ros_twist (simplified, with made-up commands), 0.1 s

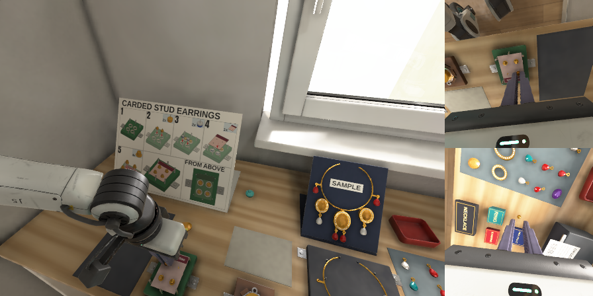R 173 -638 60, 0 0 -100, 97 -23 0, 20. L 376 94 48, 12 -5 -99, 39 92 0, 7. Base. Camera 157 -10 516, 80 -9 -60, -11 -99 0

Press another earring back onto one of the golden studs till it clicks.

right_twist: {linear: {x: 0.000, y: 0.000, z: 0.000}, angular: {x: 0.00, y: 0.00, z: 0.00}}
right_gripper: {position: 0.020}
left_twist: {linear: {x: 0.002, y: 0.001, z: -0.023}, angular: {x: 0.00, y: 0.00, z: 0.00}}
left_gripper: {position: 0.000}
cmd_vel: {linear: {x: 0.000, y: 0.000}, angular: {z: 0.00}}
